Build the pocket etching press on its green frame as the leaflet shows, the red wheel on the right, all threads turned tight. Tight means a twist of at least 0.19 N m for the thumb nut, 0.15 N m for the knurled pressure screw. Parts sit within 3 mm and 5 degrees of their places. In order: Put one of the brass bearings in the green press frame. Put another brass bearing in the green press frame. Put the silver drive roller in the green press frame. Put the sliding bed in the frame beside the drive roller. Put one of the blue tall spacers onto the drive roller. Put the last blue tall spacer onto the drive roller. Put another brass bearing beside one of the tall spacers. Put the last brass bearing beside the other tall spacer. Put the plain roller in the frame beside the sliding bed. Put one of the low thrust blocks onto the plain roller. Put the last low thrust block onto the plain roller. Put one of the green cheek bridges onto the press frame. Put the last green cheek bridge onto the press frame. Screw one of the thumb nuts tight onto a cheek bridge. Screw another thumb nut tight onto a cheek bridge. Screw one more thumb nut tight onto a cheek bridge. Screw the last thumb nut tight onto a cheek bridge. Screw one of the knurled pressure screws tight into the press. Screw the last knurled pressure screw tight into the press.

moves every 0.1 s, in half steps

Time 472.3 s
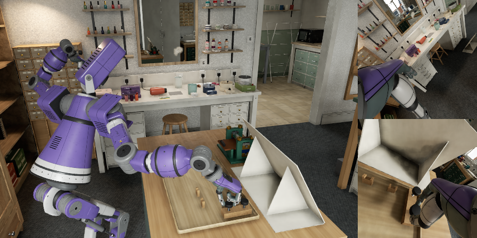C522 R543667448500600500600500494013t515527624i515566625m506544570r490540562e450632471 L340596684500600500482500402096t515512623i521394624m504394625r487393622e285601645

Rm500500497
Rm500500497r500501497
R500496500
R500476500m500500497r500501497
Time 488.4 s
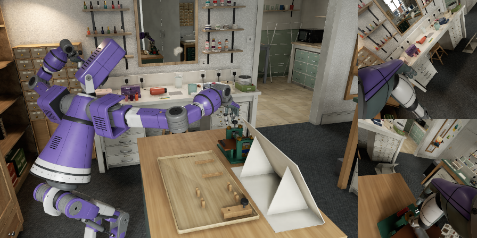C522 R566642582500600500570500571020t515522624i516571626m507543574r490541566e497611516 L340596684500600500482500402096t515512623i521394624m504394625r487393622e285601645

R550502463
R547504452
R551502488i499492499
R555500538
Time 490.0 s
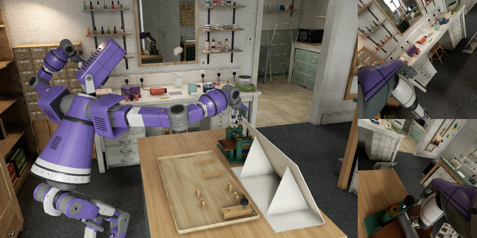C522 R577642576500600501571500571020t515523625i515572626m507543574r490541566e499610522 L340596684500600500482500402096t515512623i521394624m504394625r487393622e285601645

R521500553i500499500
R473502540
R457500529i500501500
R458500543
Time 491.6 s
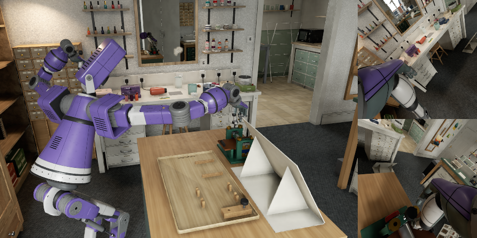C522 R576643584500600500571500570023t508519624i515571625m507543574r490541566e500609526 L340596684500600500482500402096t515512623i521394624m504394625r487393622e285601645

R452498524t508504500
R441500479t508508500
R472502451t502503500
R520500459t499500500
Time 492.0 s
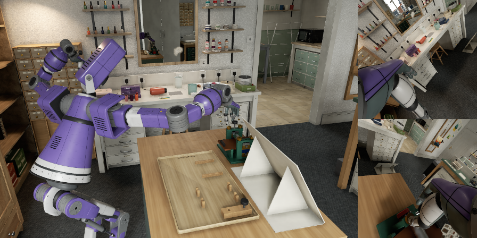C522 R566643584501600500571500571019t517523624i515571625m507543574r490541566e497611516 L340597685500600500482500402096t515512623i521394624m504394625r487393622e285601645

R544500467
R547502452
R548504474i498492499
R556500523i500493499
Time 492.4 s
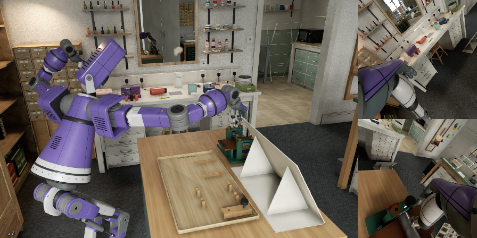C522 R576643576500600500571500571020t515522624i515572625m507543574r490541566e498610521 L340596684500600500482500402096t515512623i521394624m504394625r487393622e285601645

R531500553i500499500
R482502542
R457500531
R457498541
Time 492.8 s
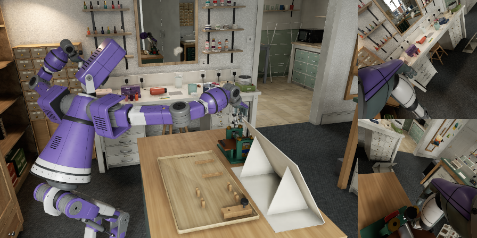C522 R576643584500600500571500570023t508520624i515571625m507543574r490541566e500610526 L340596684500600500482500402096t515512623i521394624m504394625r487393622e285601645

R464498536t508503500
R473500506t508507500
R483502479t503504500
Rt499501500
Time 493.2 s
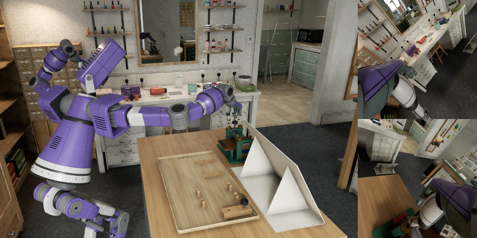C522 R570643586500600500571500571019t517523624i515571625m507543574r490541566e498611522 L340596685500600500482500402096t515512623i521394624m504394625r487393622e285601645

hold
hold
hold
R497500496t500499500
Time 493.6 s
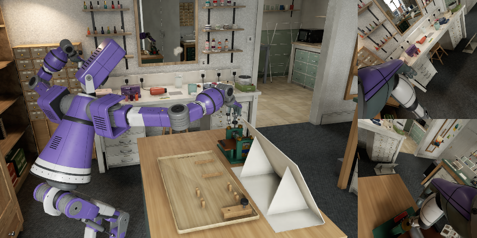C522 R570643586500600500571500571019t515523624i515571625m507543574r490541566e498611521 L340596684500600500482500402096t515512623i521394624m504394625r487393622e285601645

R481500486
R468500474
R499498474
R536500474
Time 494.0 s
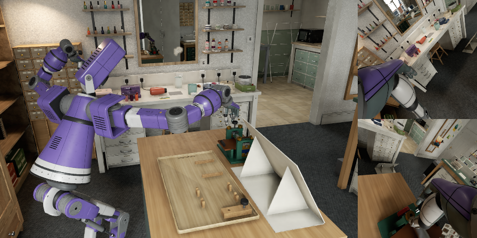C522 R566643582500600500570500571020t515522624i516571626m507543574r490541566e497611516 L340596684500600500482500402096t515512623i521394624m504394625r487393622e285601645

R550502463
R547502450
R551502488i499492499e512484549 Le500502500
R555500538
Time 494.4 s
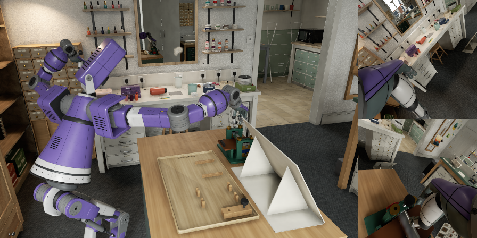C522 R577643576499600501571500571021t515522624i515572625m507543574r490541566e499610522 L340596684500600500482500402096t515512623i521394624m504394625r487393622e285601645

R519498553i500499500
R471502537
R457498529
R457498541
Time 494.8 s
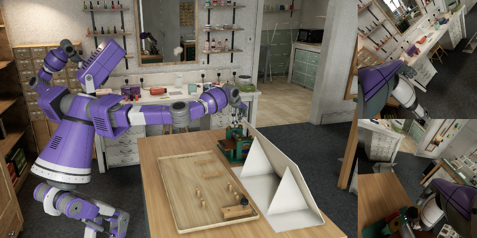C522 R575643584500600500571500571024t509519624i515571625m507543574r490541566e500609526 L340596684500600500482500402096t515512623i521394624m504394625r487393622e286601645

R450500516t508504500
R445500470t506507500
R480500451t501502500
R527500462t499500500
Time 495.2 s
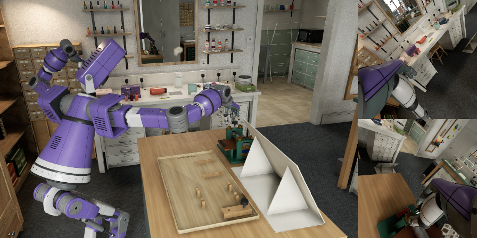C522 R566643583501600500571500571020t517523624i515571625m507543574r490541566e497611516 L340596685500600500482500402096t515512623i521394624m504394625r487393622e285601645

R546502464
R549502449i498501500
R558506474i498496499
R559502531i499494499
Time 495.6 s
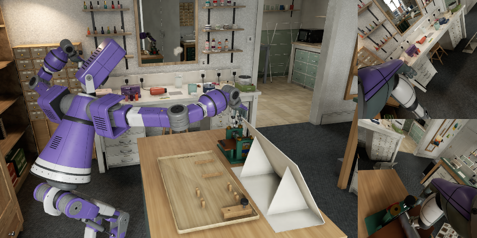C522 R575643576500600500571500571021t515522624i515573626m507543574r490541566e499610522 L340596685500600500482500402096t515512623i521394624m504394625r487393622e286601645

R521500555i499499500e513484565 Le500502500
R472500542
R457498529
R459498541
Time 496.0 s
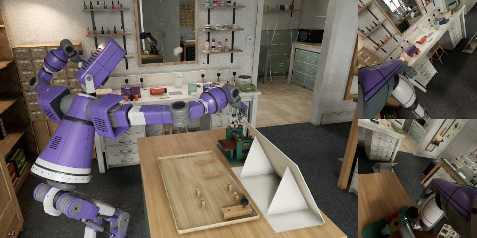C522 R575643584500600500571500571024t508519624i515572626m507543574r490541566e499609526 L340596684500600500482500402096t515512623i521394624m504394625r487393622e286601646

R453498520t509504500
R442500475t507507500
R476500450t501503500
R525500460t499500500
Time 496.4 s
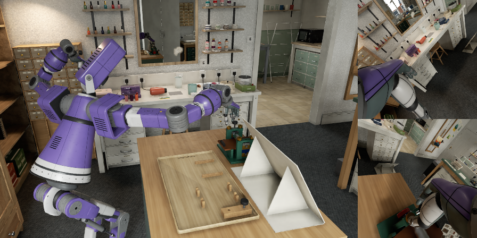C522 R566643584501600500571500571020t517523625i515572626m507543574r490541566e497611516 L340596685500600500482500402096t515512623i521394624m504394625r487393622e285601645

R546502466
R549502449t499499500i498501500
R560504465
R558504517i498493499
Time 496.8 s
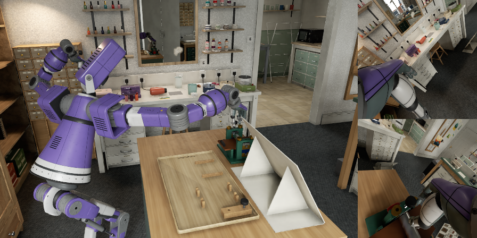C522 R576643576500600500571500571021t516522625i515573626m507543574r490541566e498610521 L340596684500600500482500402096t515512623i521394624m504394625r487393622e286601646

R518500549i499498499
R474500542i500499500
R460498533
R461498540t504502500
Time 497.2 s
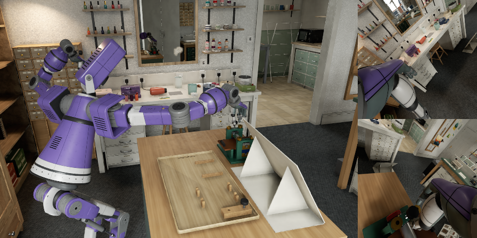C522 R576643583500600500571500571023t511520624i515571626m507543574r490541566e499610525 L340596685500600500482500402096t515512623i521394624m504394625r487393622e286601646

R476500523t505505500
R489500488
R503500467t501501500
R512500471t499500500
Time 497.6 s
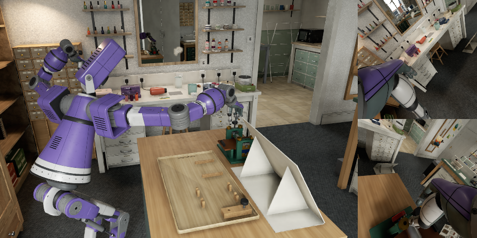C522 R572643584500600500571500571019t516523625i515571626m507543574r490541566e499610522 L340596684500600500482500402096t515512623i521394624m504394625r487393622e285601645

R511502485
hold
hold
hold
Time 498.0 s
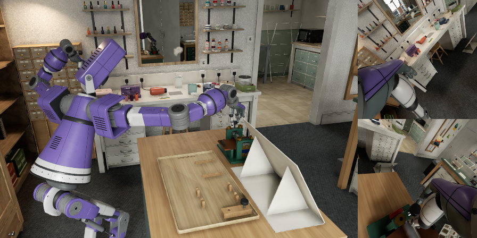C522 R573643582500600500571500571020t515523625i515571626m507543574r490541566e499610522 L340596684500600500482500402096t515512623i521394624m504394625r487393622e285601645

R498498502t500502500i500497500
Rt500506500i500493500
R498498502
Rt500505500i500498500
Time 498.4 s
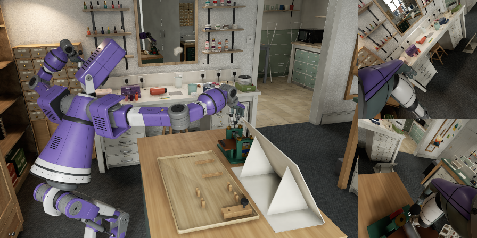C522 R573643583500600500571500571014t515526625i515568626m507543574r490541566e499610522 L340596684500600500482500402096t515512623i521394624m504394625r487393622e285601645

Rt501508498i502489497
Rt503525491i505473490m500500497r500500498
Rt505538482i508460480r500500497
Rt505542479i507457476m500500497
R498498500500508500500i507457476m500500497r500500497
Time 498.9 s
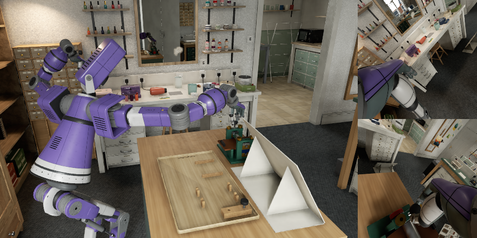C522 R573643582500600500571500571011t516529624i516566626m507543571r490541563e499610522 L340596684500600500482500402096t515512623i521394624m504394625r487393622e285601645

R500498500500522500500m500500497r500500497
R500498500500534500500m500500497
R500498500500536500500m500500497r500501497e499492494 Le500502500
R502498500500536500500 Le495498495
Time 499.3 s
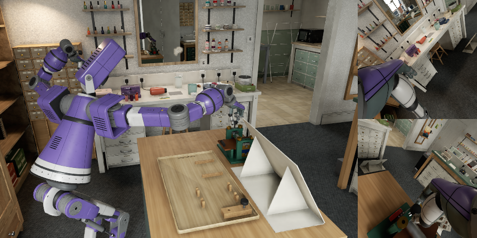C522 R573643583500600500584500554010t510530624i516566625m507543567r490541560e498610521 L340596684500600500482500402096t515512623i521394624m504394625r487393622e285602645

R502498498500538500500t511540479m500500497r500501497
R502498498498532500500
R501498496498522500500t515540479i507458477m500501498r500501498
R501498496500516498500
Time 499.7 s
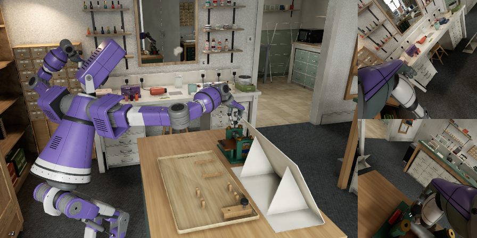C522 R573643583500600500594500535010t507530623i517565625m507544564r490542557e498610522 L340596684500600500482500402096t515512623i521394624m504394625r487393622e285601645

R500500498500494500500t517541479m500501499r500501499
hold
hold
Rt517541479i507459478
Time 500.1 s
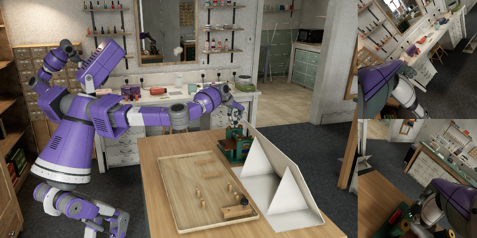C522 R573643583500600500593500537011t509530623i517565625m507545563r490543556e498610521 L340596684500600500482500402096t515512623i521394624m504394625r487393622e285601645

hold
R502500498500504500500
R501498496500510500500t518541478
R501498496498510500500
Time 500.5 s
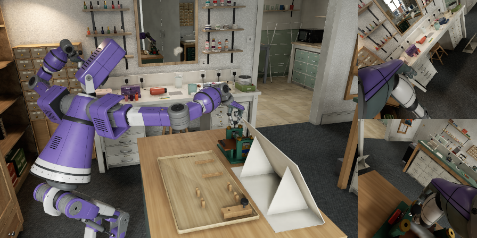C522 R573643583500600501594500535011t509529624i517565625m507545563r490543556e498610521 L340596684500600500482500402096t515512623i521394624m504394625r487393622e285601645

R501498496
R501498496500504500500
hold
R500498498
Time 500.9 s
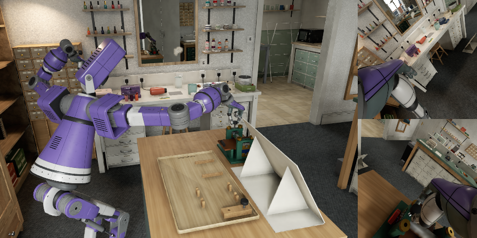C522 R573643583500600500594500533011t512529624i517566625m507545563r490543556e498610521 L340596684500600500482500402096t515512623i521394624m504394625r487393622e285601645

Rt516542478
Rt509523492i502477492
R500496498t499500500i500499500
Rt500499500i501501500
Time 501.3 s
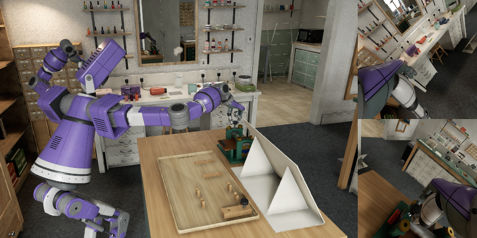C522 R573643583500600500595500533014t512527624i516567626m507545563r490543556e498610521 L340596684500600500482500402096t515512623i521394624m504394625r487393622e285601645

R500496498t501499500i501501500
Rt500499500i500501500
R500498500t500498500i500501500
Rt501493500i499506500m500499504r500498504
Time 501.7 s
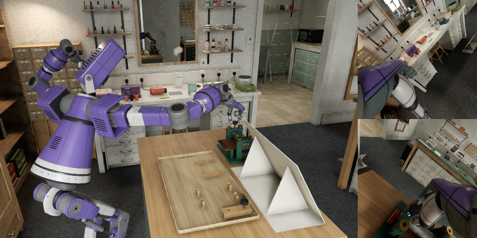C522 R573642582500600500595500532017t512526624i517570626m507545563r490543556e498610521 L340596684500600500482500402096t515512623i521394624m504394625r487393622e285601645

Rt502494500i499506499m500499507r500499505
Ri499503499m500499507r500499505
Rt501500500i499499500m500500506r500499505
Rr500499505
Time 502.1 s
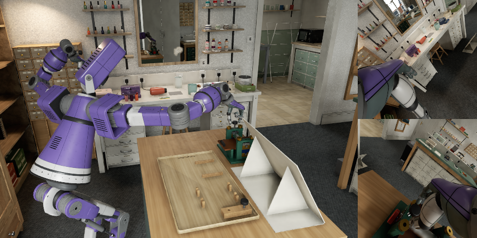C522 R573642582500600500595500532023t514521624i515573625m507543572r490541563e498610522 L340596684500600500482500402096t515512623i521394624m504394625r487393622e285601645

R498500502m499500503
Rt501500500
Rm500500501
R500500502
Rr500499501
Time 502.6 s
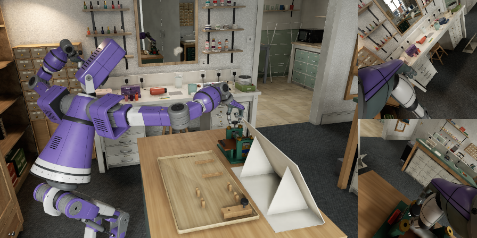C522 R573642583500600500595500532022t515521624i515573626m506543574r490541565e499609522 L340596684500600500482500402096t515512623i521394624m504394625r487393622e285601645

R500496500t500498500i500501500
R500478500
R495458495
R474458475500504500500
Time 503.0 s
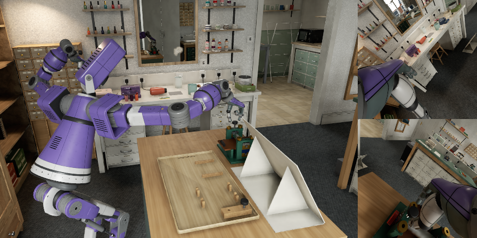C522 R572638583500600500595500532024t515520624i515574626m506543574r490540566e499609522 L340596684500600500482500402096t515512623i521394624m504394625r487393622e285601645

R451466451498508500500
R436488433498510500500
R426504425500512502500
R425512423500512502500
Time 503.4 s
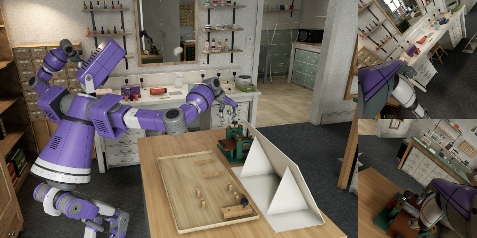C522 R559634569500600500597500525024t515519624i515574626m506543574r490540566e493612507 L340596684500600500482500402096t515512623i521394624m504394625r487393622e285601645

R425514423500512502500e454532422 Le500498500
R427516421498512502500
R434516417498512502500
R443518408498514502500
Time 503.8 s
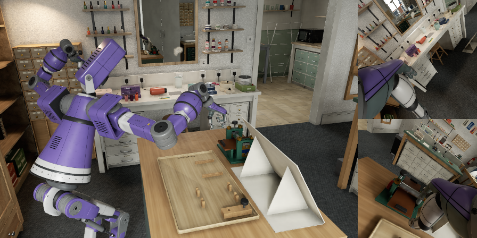C522 R546637555501600500599499517024t515519624i515574626m506543574r490540566e482619490 L340596684500600500482500402096t515512623i521394624m504394625r487393622e285601645

R450520402500514502500e430534435
R457520398500514502500e430538445
R461520400498514502500e432532455
R469520396498516502500e428528457
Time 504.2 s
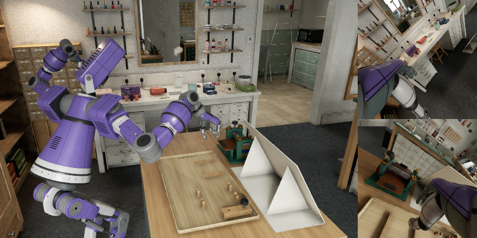C522 R534641531500600500600500505024t515519624i515574626m506543574r490540566e466626478 L340596684500600500482500402096t515512623i521394624m504394625r487393622e285601645

R477520395500516502500e427524462
R492518398500514500500e440522473
R505518395498514500500e449516480
R513518393498514500500e458514486
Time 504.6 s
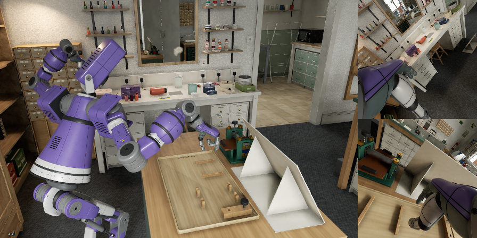C522 R532645511500600500600500495024t515519624i515574626m506543574r490540566e452631471 L340596684500600500482500402096t515512623i521394624m504394625r487393622e285601645

R515520395500514500500
R522520396500514500500
R530518396498516500500
R541518402498514500500e509498502
